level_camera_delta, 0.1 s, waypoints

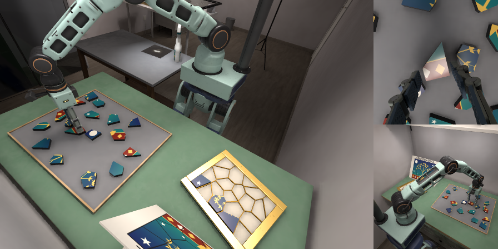R -411 573 519, 0 100 0, -71 0 71, 56. Base. Camera 628, 8 71 70, 99 -11 0

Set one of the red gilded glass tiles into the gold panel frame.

R499501500500500500500 B501501499
